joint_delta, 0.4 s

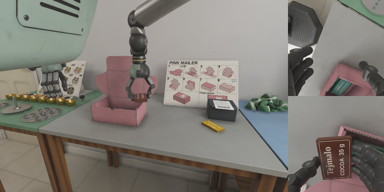R joints 98 25 -113 101 -70 3 60, 508 -110 918, 1 0 -100, -27 96 0, 53, tips 0 -36 145, 23 34 147, 0 34 147, -23 34 147. L joints 108 55 -118 124 -68 3 -7, 429 243 951, -1 -10 -99, 96 28 -4, 85, tips 0 52 145, 23 -50 147, 0 -51 147, -23 -51 147. Torso joints 775. Base. Camera -110 -255 1121, 93 19 -31, 20 -98 -2

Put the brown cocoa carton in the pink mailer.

R491348505383509536738485t500515497i500492499m500491499r500491499 L502501501502498502501499t500499500i500500500m500500500r500500500 T498
